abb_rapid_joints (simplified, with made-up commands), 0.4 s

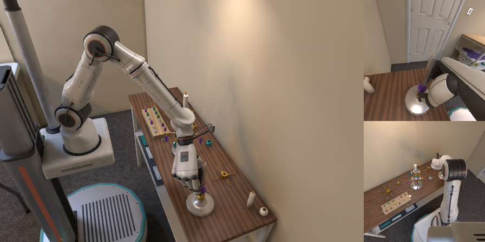R joints 28 23 117 -78 50 143, 498 -390 115, 33 -20 -92, -57 -82 -2, 14, tips 21 43 176, 21 92 178, 9 64 89, -15 61 79, -31 59 72. Torso joints 506. Base. Camera 170 -952 945, 30 74 -60, 93 -36 3
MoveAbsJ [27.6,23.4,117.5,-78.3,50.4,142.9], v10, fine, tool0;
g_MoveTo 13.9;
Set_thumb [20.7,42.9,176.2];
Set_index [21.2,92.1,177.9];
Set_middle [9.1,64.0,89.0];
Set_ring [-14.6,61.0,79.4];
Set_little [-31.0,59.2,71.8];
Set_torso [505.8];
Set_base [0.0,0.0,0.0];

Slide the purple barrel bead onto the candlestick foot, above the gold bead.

MoveAbsJ [27.6,24.8,117.5,-79.5,49.8,145.0], v30, fine, tool0;
g_MoveTo 0.0;
Set_thumb [21.6,56.9,172.3];
Set_index [23.5,78.6,174.5];
Set_middle [9.1,64.1,89.0];
Set_ring [-14.6,60.8,79.5];
Set_little [-30.2,58.9,72.2];
Set_base [-0.1,0.0,0.0];
